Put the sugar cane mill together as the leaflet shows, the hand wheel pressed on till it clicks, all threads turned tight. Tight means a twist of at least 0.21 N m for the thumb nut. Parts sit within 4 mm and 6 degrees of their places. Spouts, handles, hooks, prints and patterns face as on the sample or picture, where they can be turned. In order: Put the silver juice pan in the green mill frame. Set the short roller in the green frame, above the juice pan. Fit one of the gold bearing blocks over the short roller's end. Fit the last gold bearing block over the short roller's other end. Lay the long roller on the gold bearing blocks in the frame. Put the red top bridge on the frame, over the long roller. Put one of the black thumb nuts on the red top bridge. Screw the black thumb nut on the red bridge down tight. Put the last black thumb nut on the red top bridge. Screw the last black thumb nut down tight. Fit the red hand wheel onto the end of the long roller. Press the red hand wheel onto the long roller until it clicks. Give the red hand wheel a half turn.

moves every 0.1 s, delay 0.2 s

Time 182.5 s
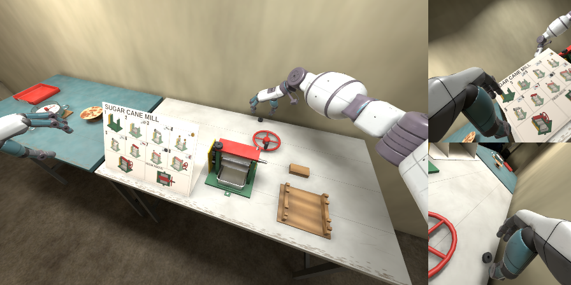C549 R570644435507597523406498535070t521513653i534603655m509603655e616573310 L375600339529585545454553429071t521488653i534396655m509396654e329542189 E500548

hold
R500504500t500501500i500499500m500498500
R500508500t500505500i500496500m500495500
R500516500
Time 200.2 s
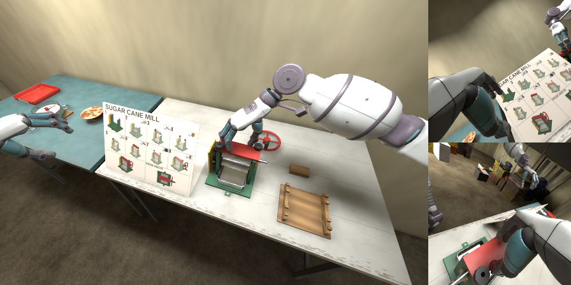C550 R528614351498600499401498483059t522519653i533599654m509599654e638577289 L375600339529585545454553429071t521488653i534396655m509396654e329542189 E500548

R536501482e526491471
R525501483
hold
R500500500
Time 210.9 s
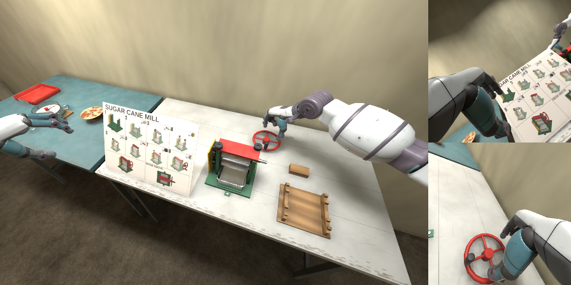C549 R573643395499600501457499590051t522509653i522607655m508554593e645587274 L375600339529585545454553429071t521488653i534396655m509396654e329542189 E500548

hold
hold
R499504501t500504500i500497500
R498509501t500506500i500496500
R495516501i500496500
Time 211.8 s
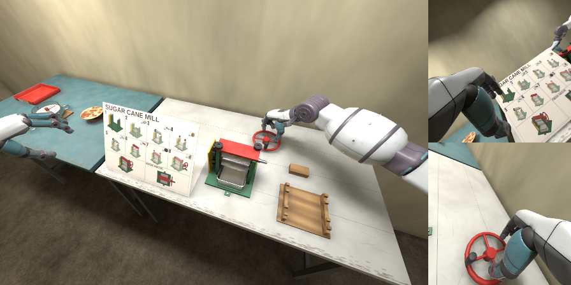C549 R571649395499600502457498590043t522515653i522602655m508554593e643590275 L375600339529585545454553429071t521488653i534396655m509396654e329542189 E500548

R498516500t500504500i500495500e498504501
R500513500i500495500
R500510500t500503500i500495500
R500505501t499503500i500495500
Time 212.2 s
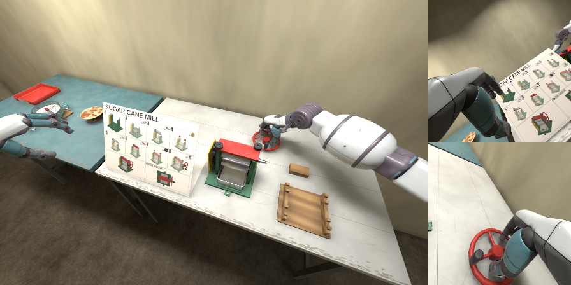C549 R570656396499600501457498590035t522520653i522597655m508554593e642593275 L375600339529585545454553429071t521488653i534396655m509396654e329542189 E500548

R500502500t499504500i500494500
Rt500504500i500494500
Rt500504500i500494500
Rt500504500i500494500
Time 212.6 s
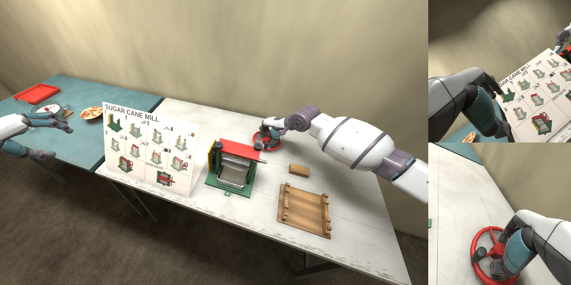C549 R570659396499600502457498590028t521524653i522590655m508554593e641593275 L375600339529585545454553429071t521488653i534396655m509396654e329542189 E500548

Rt500504500i501494500
Rt500504500i501494500
Rt500504500i501494500
Rt500504500i500499500
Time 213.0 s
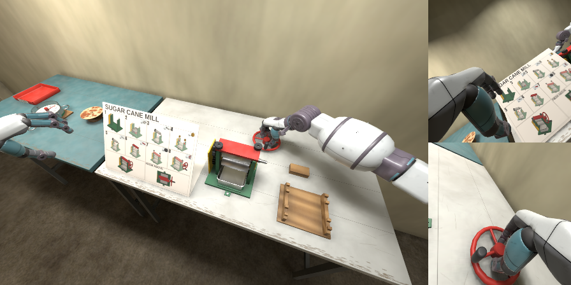C549 R570659396499600502457498590021t521528653i523584655m508554593e641593275 L375600339529585545454553429071t521488653i534396655m509396654e329542189 E500548

Rt501506499i501492498
Rt502521495i504478493m500500497
Rt503534488i506464485m501499496
Rt504539485i507461482
R500497500t504539485i506461482m500500496
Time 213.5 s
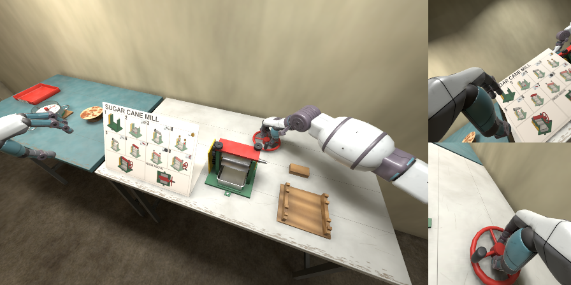C549 R570659396499600502457498590014t522532653i525579655m508554590e641593275 L375600339529585545454553429071t521488653i534396655m509396654e329542189 E500548

R500493500m500500496
R500484500m500500496
R500474498499501502500m500500496
R500470495498503504500
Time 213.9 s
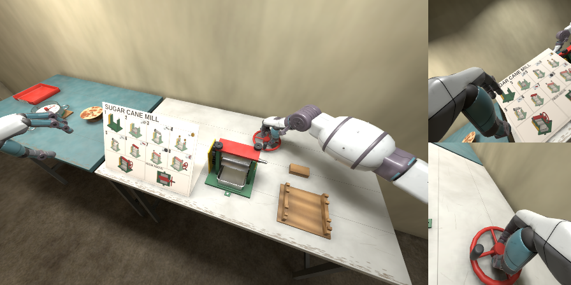C550 R570658395499600502457498590013t522533653i523579655m509554586e642593274 L375600339529585545454553429071t521488653i534396655m509396654e329542189 E500548

R501476490496506507500m500500496
R502486486494508510500
R502491483493510513500m500501497
R501492481493511514500
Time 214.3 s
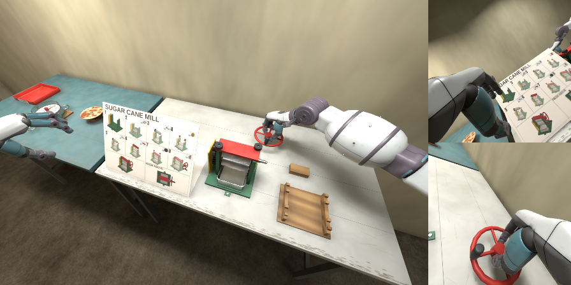C549 R570648392491600498464499593013t522533653i523579655m509554581e645590272 L375600339529585545454553429071t521488653i534396655m509396654e329542189 E500548

R502493480493512515500
R501492480493512515500m500501499e514494480
R502493479492511515500
R501493479492511515500
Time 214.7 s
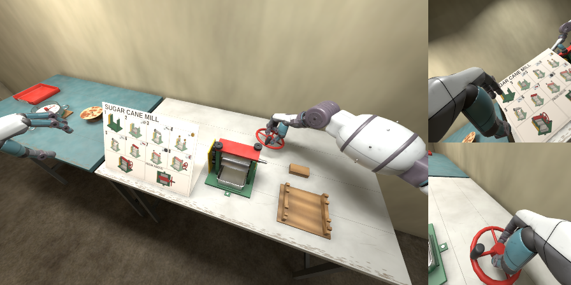C550 R570646385473596492477501597014t522533653i523579655m509555580e649589266 L375600339529585545454553429071t521488653i534396655m509396654e329542189 E500548

R502494479492511515500
R502493479493512515500
R502493479493512515500
R502494478492512515500
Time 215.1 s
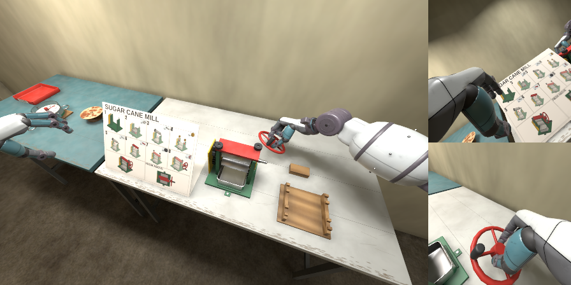C550 R569643376452587489492508599014t522533653i523579655m509556579e654587257 L375600339529585545454553429071t521488653i534396655m509396654e329542189 E500548

R501494478492511515500
R501495478493511515500
R501495478493511515500
R502494478492512515500
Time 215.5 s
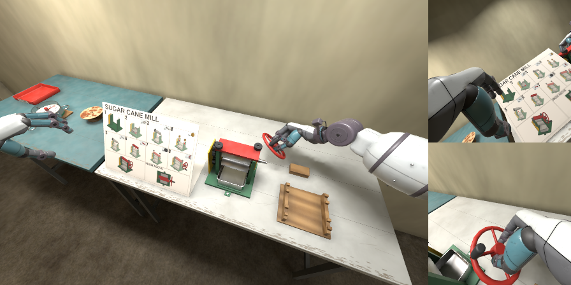C549 R568640368434574491506517598014t522533653i523579655m509556579e659584248 L375600339529585545454553429071t521488653i534396655m509396654e329542189 E500548

R501494478492512515500
R501494478493511515500
R500495478493511515500
R500495477493511515500
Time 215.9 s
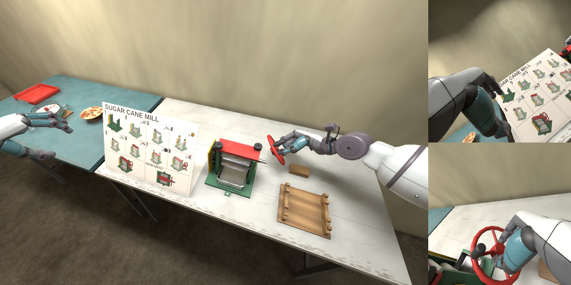C550 R568637359419558497517529594014t522533653i523579655m509556579e663579239 L375600339529585545454553429071t521488653i534396655m509396654e329542189 E500548

R500495477492511515500
R500495477492511515500
R499495477492511515500
R499495477493512514500
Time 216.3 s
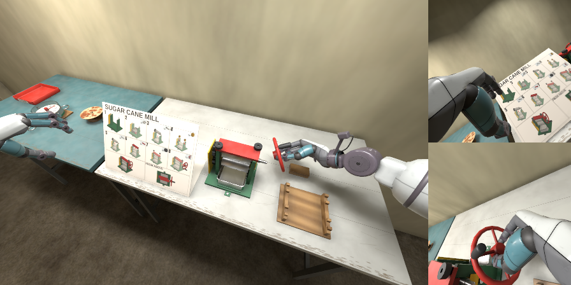C550 R567635351409540506524542588014t522533653i523579655m509556579e667572230 L375600339529585545454553429071t521488653i534396655m509396654e329542189 E500548

R499495477493512514500
R498495480494509512500
R498497487496506509500
R499497493497503505500
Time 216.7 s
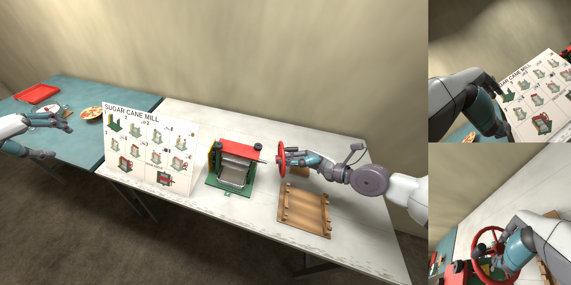C550 R567633342404522519528555579014t522533653i523579655m509556579e669563225 L375600339529585545454553429071t521488653i534396655m509396654e329542189 E500548

R499499495498502504500
R499498495498502503500
R498498494498502504500
R498497494498503504500
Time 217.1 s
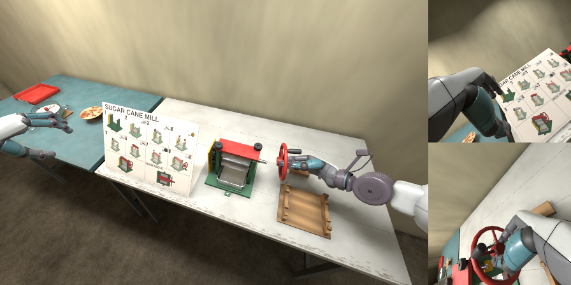C550 R567632339404515523528560575014t522533653i523580655m509556579e670559222 L375600338529585545454553429071t521488653i534396655m509396654e329542189 E500548

R498499493498503504500
R499498494499503503500
R499498494498503503500
R499497494498503503500
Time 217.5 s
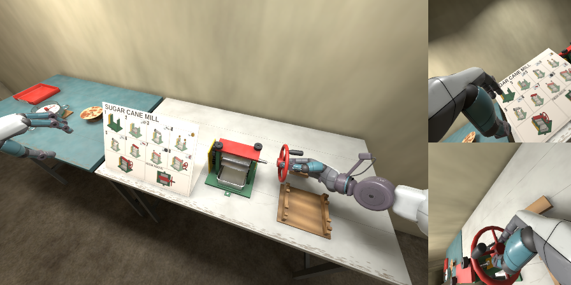C549 R566631337404510526527564572014t522533653i523580655m509556579e670557222 L375600339529585545454553429071t521488653i534396655m509396654e329542189 E500548

R499498493498504503500
R499498493498504504500
R499498493498504504500
R495497495498504504500
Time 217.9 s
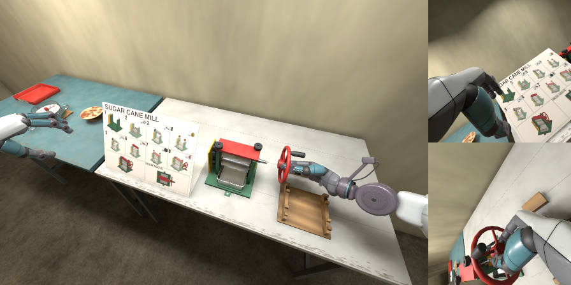C550 R566630335405507530526566570014t522533653i523580655m509556579e671555221 L375600339529585545454553429071t521488653i534396655m509396654e329542189 E500548

R488497497498504504500e498515495
R483498500498503504500e497525493
R483499501e497526493
R486499501e497522495
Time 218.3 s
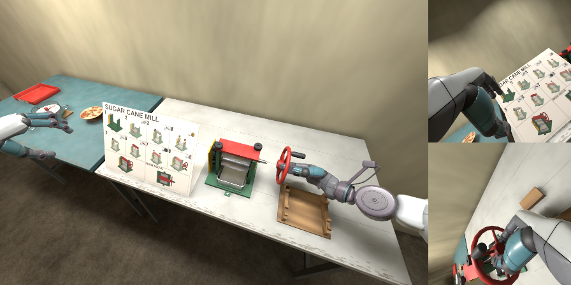C549 R564629334406502534526569567014t522533653i523580655m509556579e671555221 L375600339529585545454553429071t521488653i534396655m509396654e329542189 E500548

R492498501e498514496
Re499507496
Re499504497
hold
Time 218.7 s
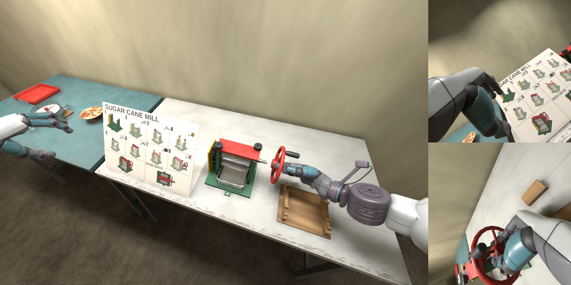C550 R559629334406500535525570566014t522533653i523580655m509556579e670563219 L375600339529585545454553429071t521488653i534396655m509396654e329542189 E500548

R500500500
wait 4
R500500500
R501502500
hold
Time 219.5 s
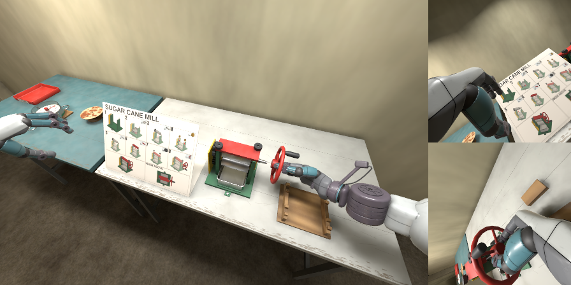C550 R559629334406500535525570567014t522533653i523580655m509556579e670564218 L375600339529585545454553429071t521488653i534396655m509396654e329542189 E500548

hold
hold
R496499501500500499500
R493500502499500498500
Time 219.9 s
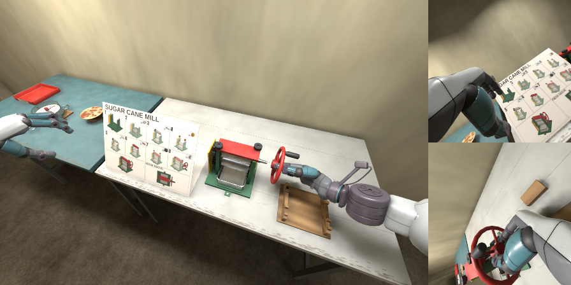C550 R559630334406500535525570567014t522533653i523580655m509556579e669565218 L375600339529585545454553429071t521488653i534396655m509396654e329542189 E500548

R491499503
R491499502499500498500
R492499501
R493499502
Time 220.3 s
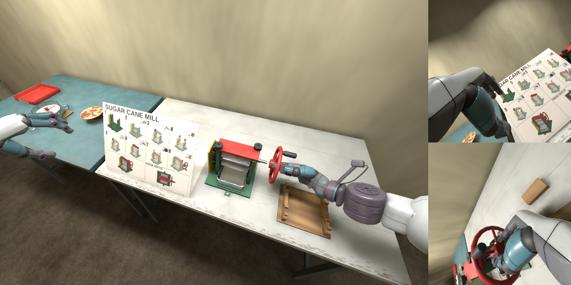C549 R557630335406502535526570566014t522533653i523580655m509556579e669564222 L375600339529585545454553429071t521488653i534396655m509396654e329542189 E500548

R492500502
R491499502
R491499502
R492499502
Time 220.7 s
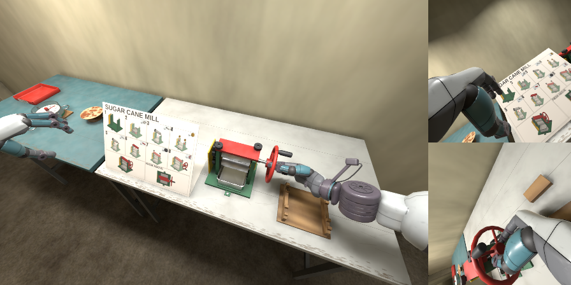C549 R554630336406503535527571566014t522534653i523580655m509556579e669563226 L375600339529585545454553429071t521488653i534396655m509396654e329542189 E500548

R493499502
hold
hold
hold
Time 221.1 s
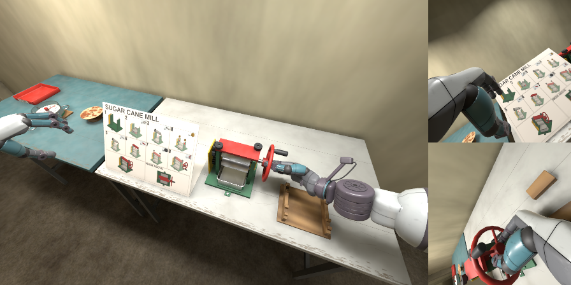C550 R551630337407503535527571566014t522534653i523580655m509556579e669564229 L375600339529585545454553429071t521488653i534396655m509396654e329542189 E500548

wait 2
R499498500
R499496499
R499496499
hold
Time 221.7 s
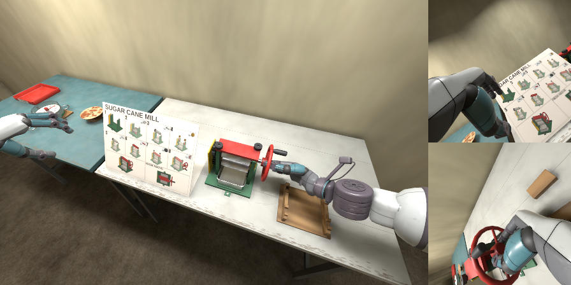C550 R551630337406503535527571565014t522534653i523580655m509556579e669564230 L375600339529585545454553429071t521488653i534396655m509396654e329542189 E500548

R499497499
hold
hold
hold
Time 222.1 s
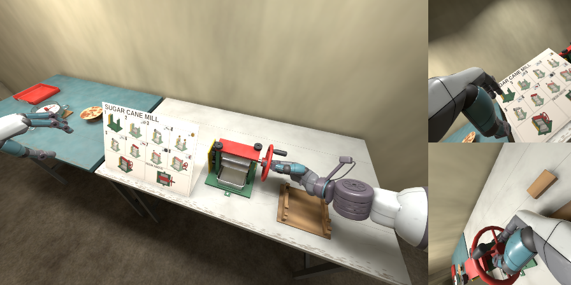C550 R551629337407503536527571565013t520534652i523581655m509556579e669563230 L375600339529585545454553429071t521488653i534396655m509396654e329542189 E500548

R496498500
R493498501
R490497502
R488497503
R485497504t505535487i508459482
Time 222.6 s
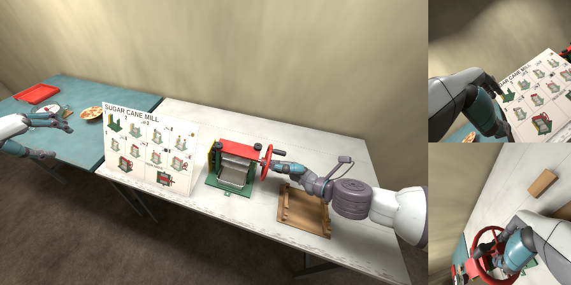C550 R550629337407503536527571565013t520535652i523581655m509556579e668563231 L375600339529585545454553429071t521488653i534396655m509396654e329542189 E500548

R482498504
R481498504
R481498504
R483498503e497502513
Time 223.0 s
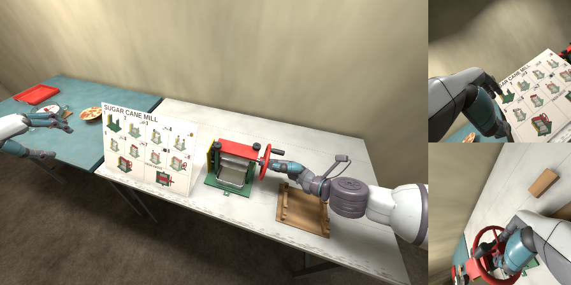C549 R548629338407503536528570565012t519536652i523581655m509556579e667563234 L375600339529585545454553429071t521488653i534396655m509396654e328542189 E500548

R486498501e498499511
R489498500
R491499500
R491499500
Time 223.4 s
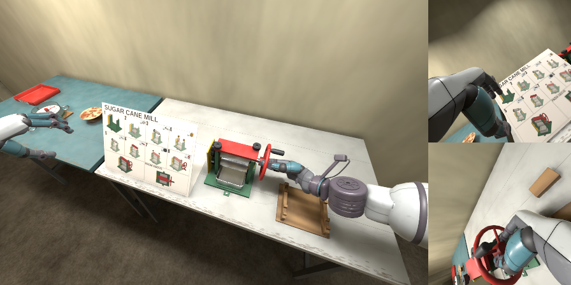C549 R548629338407503536528570565012t518536651i523581655m509556579e667561236 L375600339529585545454553429071t521488653i534396655m509396654e328542189 E500548

hold
hold
R492498500
R494498500
R496498499
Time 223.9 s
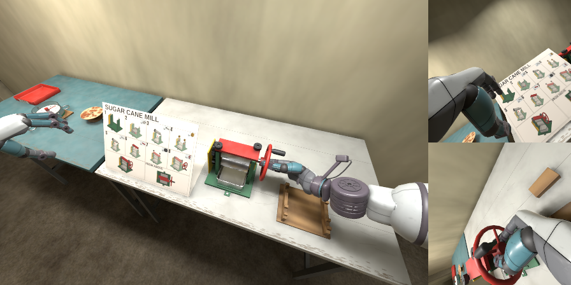C549 R548629338407503536528570565012t518536652i523581655m509556579e668561235 L375600339529585545454553429071t521488653i534396655m509396654e328542189 E500548

R499497498
R501497498
R501497498
hold
